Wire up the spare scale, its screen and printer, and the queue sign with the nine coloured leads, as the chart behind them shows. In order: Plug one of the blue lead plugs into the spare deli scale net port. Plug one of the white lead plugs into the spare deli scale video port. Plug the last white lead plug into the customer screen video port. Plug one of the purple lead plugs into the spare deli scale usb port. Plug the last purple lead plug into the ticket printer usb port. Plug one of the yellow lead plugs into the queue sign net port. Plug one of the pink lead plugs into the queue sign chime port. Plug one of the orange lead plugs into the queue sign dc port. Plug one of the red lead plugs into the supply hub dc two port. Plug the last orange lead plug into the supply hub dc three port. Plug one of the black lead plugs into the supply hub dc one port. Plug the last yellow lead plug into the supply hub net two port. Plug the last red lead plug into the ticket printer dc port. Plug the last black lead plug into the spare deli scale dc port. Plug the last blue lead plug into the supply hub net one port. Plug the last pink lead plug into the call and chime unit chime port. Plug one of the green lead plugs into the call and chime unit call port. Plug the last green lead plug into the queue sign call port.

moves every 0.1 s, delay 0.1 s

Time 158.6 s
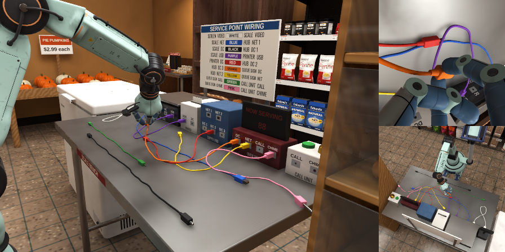C516 R460563494484581557479441578019t500528602i512502643m489502643e406479410

R529496482500517500500
R530496482500518500500
R529498482500518500500
R528500482499518499500
R529502482499518499500
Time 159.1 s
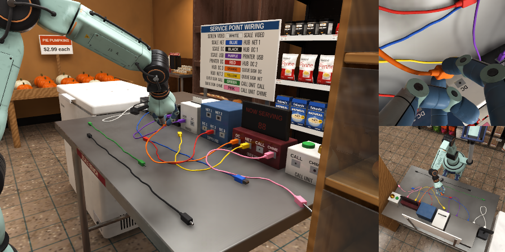C516 R476561484504581559506441580019t500528602i512502643m489502643e404478408

R529503482500518500500
R529504481500518500500
R529505482500518499500
R529505482500518499500
R529505482499517500500
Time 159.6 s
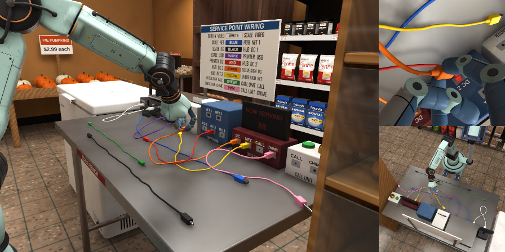C516 R493563474524581554533441574019t500528601i512502643m489502643e406478408

R529505484499517500500
R529505488500518499500
R528506499500518499500
R526507511500518500500
R525508517500516500500
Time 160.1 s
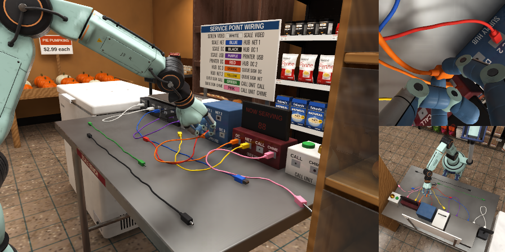C516 R510566467540581543555441559019t500528602i512502643m489502643e412481410

R521507517500514499500
R512504511500509499500
hold
hold
hold
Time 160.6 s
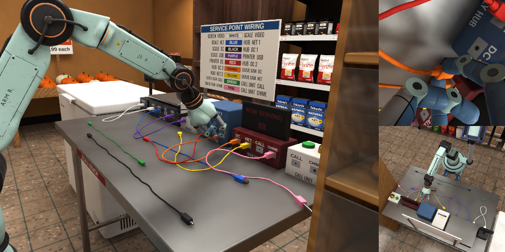C516 R519569473548581534566441547019t500528602i512502643m489502643e418485415

R498503509501498498500
R495506517502497497500
R495507519502497497500
R496506518502497497500
R499503512
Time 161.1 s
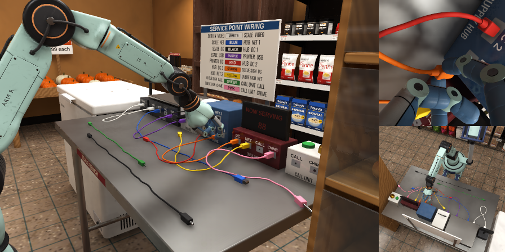C516 R517571479550579537562438548019t500528602i512502643m489502643e418485416

R502501507
R504500505501500500500
R505501504
R505500503
R506500503
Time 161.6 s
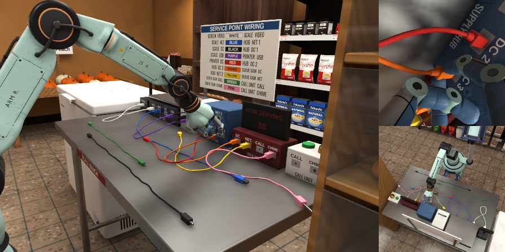C516 R519572484550577539561436547019t500528601i512502643m489502643e420487418

R506500504
R506500504
hold
R503501502
hold
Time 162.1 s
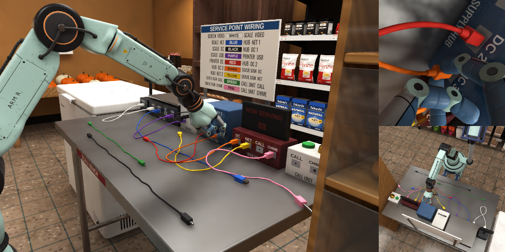C516 R521571485550577539561437547018t500528602i512499642m489499641e422488419

hold
R505500504500501500500
R507500506500502500500
R508500507500503499500
R509501507500503499500
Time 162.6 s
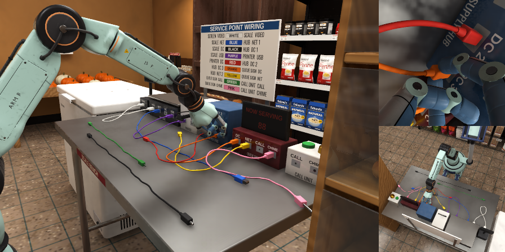C516 R522571486551577538562437547019t500528601i511497641m488497640e423489420

hold
R505502504500501500500
R504501503
hold
hold
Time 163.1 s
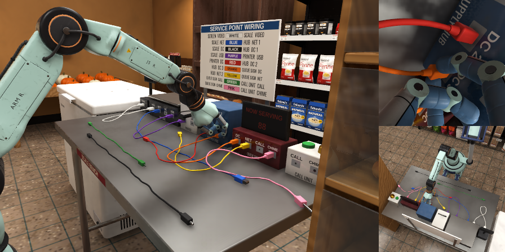C516 R523571487552577536563437545020t500528602i512495640m489495640e424490421

R502501502
R500501500
R498501499
R497501498
hold
hold
